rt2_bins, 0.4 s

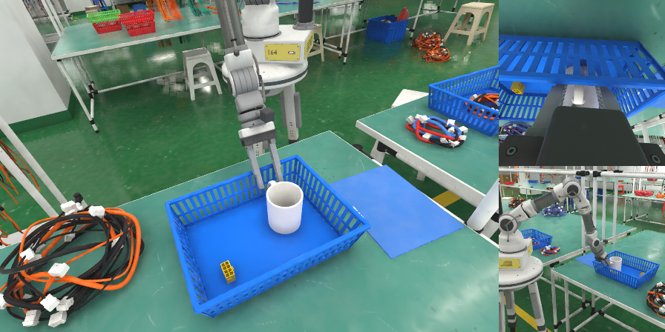R 558 183 72, 43 36 -83, -65 76 0, 40. Camera 1003 325 510, -71 -31 -64, -33 94 -8

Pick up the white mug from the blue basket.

0 131 130 123 128 128 128 128
